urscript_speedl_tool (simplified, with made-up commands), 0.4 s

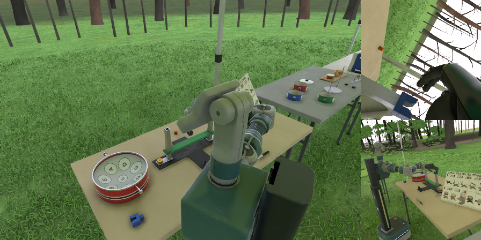R 138 579 1080, 80 21 56, -58 2 81, 61, tips 15 8 124, 24 85 126, 8 84 126, -10 41 60, -22 40 55. Base. Camera 822, -1 52 85, 100 1 0

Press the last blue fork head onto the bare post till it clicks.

speedl(in_tool([0.033, -0.017, -0.234, -0.86, 0.60, -0.32]), a=5)
rq_move(73)
set_thumb([0.000, 0.000, 0.000])
set_index([0.001, -0.006, 0.000])
set_middle([0.000, 0.000, 0.000])
set_ring([0.000, -0.004, 0.011])
set_little([-0.001, -0.001, 0.005])
set_base([0.000, 0.000, 0.000])
